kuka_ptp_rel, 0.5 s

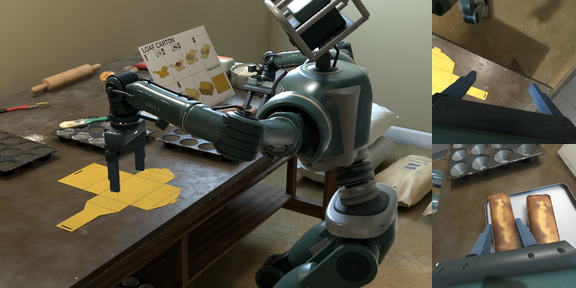R joints 82 87 -98 68 -42 84 -106, 380 -519 33, 15 66 -74, 98 -21 1, 47. L joints -5 107 17 104 110 -97 18, 364 447 206, 0 0 -100, 0 100 0, 110. Torso joints 296. Base. Camera -308 1679 851, 32 -87 -38, -94 -35 0

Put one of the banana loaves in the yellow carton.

R: PTP_REL {A1 3.62, A2 1.93, A3 4.52, A4 2.65, A5 -3.39, A6 4.70, A7 5.99}
R: GRIP(43.0)
L: PTP_REL {A1 0.05, A2 -0.05, A3 -0.03, A4 0.00, A5 -0.03, A6 -0.02, A7 -0.02}
